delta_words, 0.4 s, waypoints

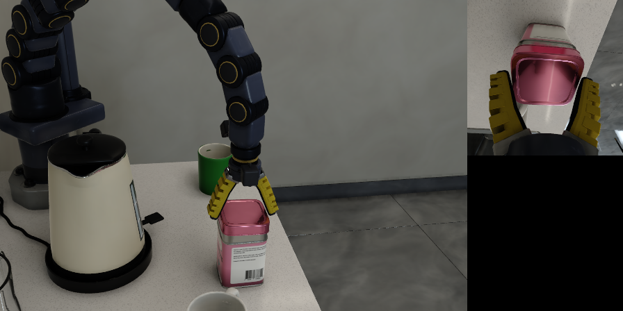R 29 407 609, 0 100 0, 98 0 18, 66. Camera 540, 2 46 89, 100 -3 0

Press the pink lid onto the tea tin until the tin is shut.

R down 14 tipaway 0 close 10
